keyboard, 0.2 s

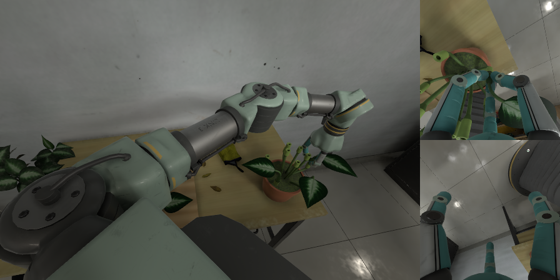R 475 502 -180, 0 100 0, -65 0 76, 142, tips 0 -82 147, 71 41 147, -71 41 147. L 371 517 394, -2 100 0, 99 2 15, 6, tips 0 10 145, 10 -5 145, -10 -5 145. Base. Head 40 46. Camera 702, 0 72 69, 100 0 0

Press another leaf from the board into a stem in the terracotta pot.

L> a1 r6 x6
